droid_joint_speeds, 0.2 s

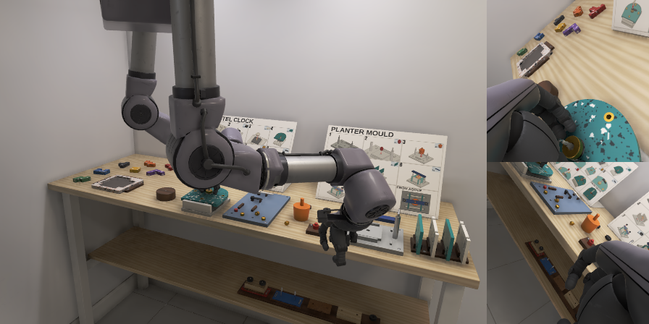R joints -5 -1 91 36 -77 -78, 359 -156 85, -1 2 -100, 30 95 2, 20, tips 15 22 108, 23 71 110, 5 43 74, -11 40 66, -27 38 59. L joints -14 5 81 -24 -91 133, 222 403 57, 1 0 -100, 62 -79 1, 35, tips 15 -22 124, 23 -71 125, 5 -71 125, -11 -40 66, -27 -38 60. Torso joints 790. Base. Camera -83 -730 511, 34 89 -28, 94 -35 2

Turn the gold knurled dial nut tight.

[0.00, 0.00, 0.00, 0.00, 0.00, 0.00, 0.79, 0.000, 0.000, 0.000, 0.000, 0.000, 0.000, 0.000, 0.000, 0.000, 0.000, 0.000, 0.000, 0.000, 0.000, 0.000, 0.43, 0.25, -0.28, 1.12, -0.78, 1.48, 0.64, 0.000, 0.000, 0.000, 0.000, 0.000, 0.000, 0.000, 0.000, 0.000, 0.000, 0.000, 0.000, 0.000, 0.000, 0.000, 0.000, 0.000, 0.000, 0.00]
